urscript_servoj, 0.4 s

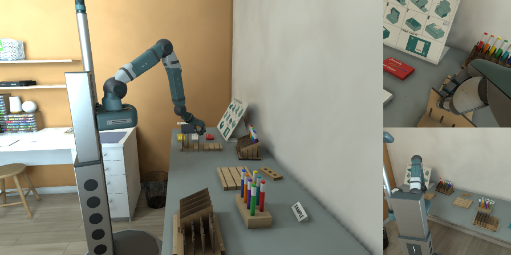R joints -13 49 123 -37 40, 559 146 103, 14 43 -89, 95 -31 0, 0, tips 15 41 125, 21 56 126, 4 55 125. Torso joints 748. Base. Camera 11 -1241 534, 33 91 -26, 94 -35 -2
servoj([-0.2209, 0.8496, 2.1518, -0.6395, 0.7009])
rq_move(255)
set_thumb([0.015, 0.041, 0.125])
set_index([0.021, 0.056, 0.126])
set_middle([0.004, 0.055, 0.125])
set_torso([0.748])
set_base([0.000, 0.000, 0.0000])

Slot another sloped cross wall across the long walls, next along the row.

servoj([-0.1178, 0.5537, 2.2810, -0.4737, 0.7037])
set_thumb([0.016, 0.056, 0.119])
set_index([0.020, 0.046, 0.122])
set_middle([0.004, 0.051, 0.123])
